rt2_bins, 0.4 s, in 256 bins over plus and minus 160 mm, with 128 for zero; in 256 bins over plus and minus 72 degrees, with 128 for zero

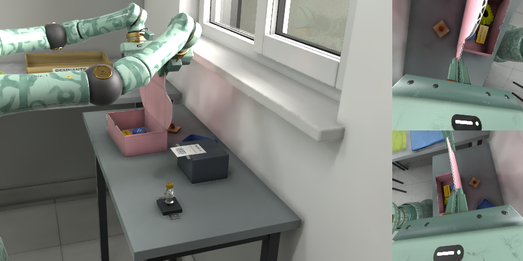R 659 42 1007, -5 71 -71, 100 6 -2, 2. L 644 252 934, 3 -31 -95, -100 -6 -1, 2. Base. Camera 286 -1178 1345, 34 86 -38, 93 -36 4

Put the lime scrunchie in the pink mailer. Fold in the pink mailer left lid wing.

0 126 128 128 128 124 128 255 128 128 128 128 128 128 254 128 128 128
